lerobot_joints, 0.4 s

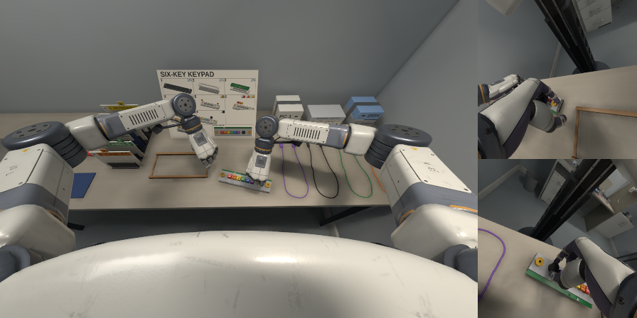R joints 67 30 -91 97 105 -86 -102, 376 -83 53, 0 0 -100, -97 25 0, 8, tips 16 31 124, 16 63 125, 6 45 63, -10 43 56, -22 42 51. L joints 70 39 -86 93 111 -84 -95, 436 131 93, 0 0 -100, 82 57 0, 16, tips 15 -25 124, 15 -69 126, 7 -44 74, -10 -40 66, -22 -39 59. Torso joints 731. Base. Head 0 58. Camera 119 0 627, 53 0 -85, 0 -100 0
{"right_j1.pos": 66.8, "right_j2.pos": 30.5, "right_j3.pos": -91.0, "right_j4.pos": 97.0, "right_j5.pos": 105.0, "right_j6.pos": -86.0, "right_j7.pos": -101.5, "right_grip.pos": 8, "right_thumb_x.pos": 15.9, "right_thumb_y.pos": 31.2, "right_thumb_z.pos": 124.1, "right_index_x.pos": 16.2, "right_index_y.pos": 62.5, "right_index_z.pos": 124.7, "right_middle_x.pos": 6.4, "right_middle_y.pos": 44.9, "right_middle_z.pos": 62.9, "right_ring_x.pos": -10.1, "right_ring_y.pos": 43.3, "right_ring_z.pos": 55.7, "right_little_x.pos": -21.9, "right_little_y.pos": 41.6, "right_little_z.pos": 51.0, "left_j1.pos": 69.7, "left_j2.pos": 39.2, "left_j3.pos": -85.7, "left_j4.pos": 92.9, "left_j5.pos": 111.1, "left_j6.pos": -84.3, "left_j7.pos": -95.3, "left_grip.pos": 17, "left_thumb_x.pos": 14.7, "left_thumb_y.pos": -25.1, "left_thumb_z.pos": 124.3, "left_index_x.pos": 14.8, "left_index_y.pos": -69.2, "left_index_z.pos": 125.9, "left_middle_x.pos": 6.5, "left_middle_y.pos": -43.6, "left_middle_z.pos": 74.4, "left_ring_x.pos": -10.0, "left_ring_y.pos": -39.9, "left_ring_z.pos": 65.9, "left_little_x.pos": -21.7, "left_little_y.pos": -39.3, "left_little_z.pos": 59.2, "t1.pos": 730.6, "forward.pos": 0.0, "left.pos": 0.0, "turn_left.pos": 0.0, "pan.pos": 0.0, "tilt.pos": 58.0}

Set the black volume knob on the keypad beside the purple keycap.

{"right_j1.pos": 65.8, "right_j2.pos": 30.1, "right_j3.pos": -91.3, "right_j4.pos": 95.9, "right_j5.pos": 104.1, "right_j6.pos": -85.4, "right_j7.pos": -102.4, "right_grip.pos": 0, "right_thumb_x.pos": 17.3, "right_thumb_y.pos": 43.9, "right_thumb_z.pos": 120.6, "right_index_x.pos": 17.8, "right_index_y.pos": 50.4, "right_index_z.pos": 120.9, "right_middle_x.pos": 6.4, "right_middle_y.pos": 44.9, "right_middle_z.pos": 62.8, "right_ring_x.pos": -10.4, "right_ring_y.pos": 42.8, "right_ring_z.pos": 55.8, "right_little_x.pos": -21.2, "right_little_y.pos": 40.8, "right_little_z.pos": 51.8, "left_j1.pos": 69.7, "left_j2.pos": 39.2, "left_j3.pos": -85.7, "left_j4.pos": 92.9, "left_j5.pos": 111.1, "left_j6.pos": -84.3, "left_j7.pos": -95.3, "left_grip.pos": 17, "left_thumb_x.pos": 14.8, "left_thumb_y.pos": -25.2, "left_thumb_z.pos": 124.3, "left_index_x.pos": 14.7, "left_index_y.pos": -68.8, "left_index_z.pos": 125.8, "left_middle_x.pos": 5.7, "left_middle_y.pos": -43.6, "left_middle_z.pos": 74.6, "left_ring_x.pos": -10.0, "left_ring_y.pos": -39.9, "left_ring_z.pos": 66.0, "left_little_x.pos": -21.0, "left_little_y.pos": -38.8, "left_little_z.pos": 59.4, "t1.pos": 730.6, "forward.pos": 0.0, "left.pos": -0.1, "turn_left.pos": 0.0, "pan.pos": 0.1, "tilt.pos": 58.0}
